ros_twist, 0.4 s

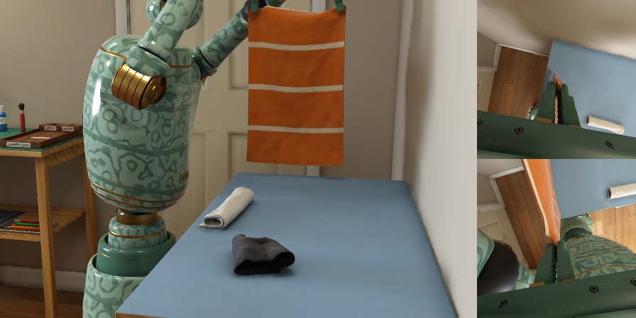R 347 100 1306, 6 0 -100, -1 -100 0, 4. L 595 104 1307, 34 0 -94, 0 -100 0, 5. Base. Camera 629 -1610 1217, -18 96 -21, 98 19 1

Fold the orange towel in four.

right_twist: {linear: {x: 0.000, y: 0.000, z: 0.000}, angular: {x: 0.00, y: 0.00, z: 0.00}}
right_gripper: {position: 0.000}
left_twist: {linear: {x: 0.000, y: 0.000, z: 0.000}, angular: {x: 0.00, y: 0.00, z: 0.00}}
left_gripper: {position: 0.007}
cmd_vel: {linear: {x: 0.000, y: 0.000}, angular: {z: 0.000}}
